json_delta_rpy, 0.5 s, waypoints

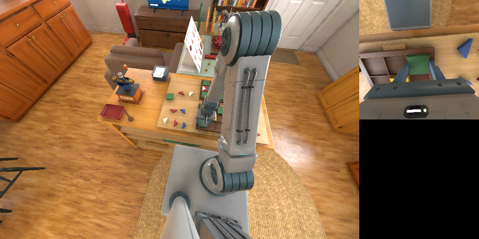R 381 78 43, 0 0 -100, -2 100 0, 55. Base. Camera -12 162 757, 47 9 -88, 19 -98 0

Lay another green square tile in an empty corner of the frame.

{"arm": {"position": {"x": 0.0, "y": 0.0, "z": -2.0}, "rotation": {"roll": 0.0, "pitch": 0.4, "yaw": -0.5}}, "base": {"forward": 0.5, "left": 0.0, "turn_left": 0.0}}
